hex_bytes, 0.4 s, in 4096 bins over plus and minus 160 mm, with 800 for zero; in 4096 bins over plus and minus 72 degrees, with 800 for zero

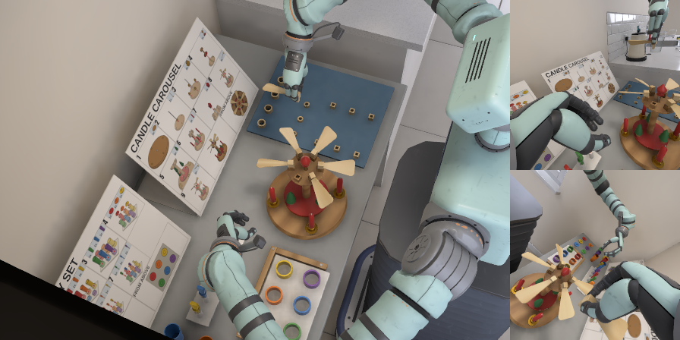R -6 1306 863, 3 100 -3, -39 -2 -92, 2, tips 13 28 104, 13 48 105, 6 38 53. L -122 1385 582, 50 79 36, 59 -1 -81, 16, tips 13 -25 105, 18 -54 105, 3 -53 105. Base. Camera 2453, -7 89 46, 100 8 0

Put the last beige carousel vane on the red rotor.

8D8B3F96D8018013CDFFF8008008008008008008008008007FD8037FE800800800CB5800800800800800800800800800800800800
